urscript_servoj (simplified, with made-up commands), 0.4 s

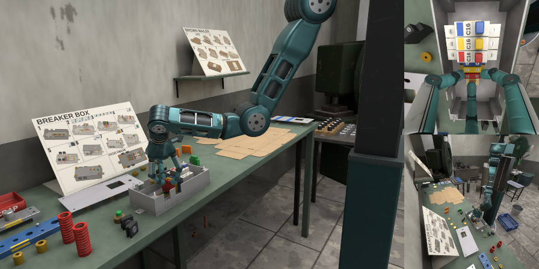R joints -44 22 80 -43 -93 -109, 447 238 56, 2 -7 -100, -83 55 -6, 23, tips 0 -23 153, 23 13 151, -9 5 147. Torso joints 786. Base. Camera -150 811 433, 58 -77 -27, -81 -59 -6
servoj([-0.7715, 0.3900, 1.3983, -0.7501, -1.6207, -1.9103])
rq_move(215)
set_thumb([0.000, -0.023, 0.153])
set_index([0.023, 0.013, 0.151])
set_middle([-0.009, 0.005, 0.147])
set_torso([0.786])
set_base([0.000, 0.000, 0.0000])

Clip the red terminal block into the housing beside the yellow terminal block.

servoj([-0.7703, 0.3871, 1.3975, -0.7397, -1.6229, -1.9109])
rq_move(240)
set_thumb([0.000, -0.012, 0.148])
set_index([0.007, 0.008, 0.147])
set_torso([0.785])
set_base([0.000, 0.000, 0.0001])
